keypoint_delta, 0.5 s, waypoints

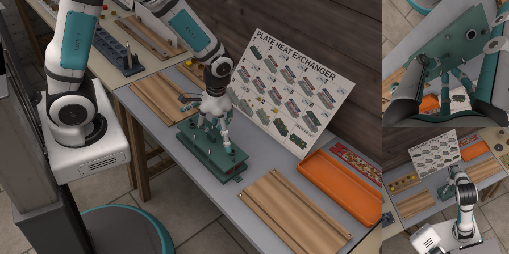R 86 763 756, 1 100 0, 79 0 62, 26, tips 0 -21 147, 113 -37 129, 13 17 147, -12 17 147, -113 -37 129. Base. Camera 886, 1 71 70, 100 -2 0

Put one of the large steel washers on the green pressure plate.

R501497500480499485518499515t500479505i499500500m512517505r488517505l500500500
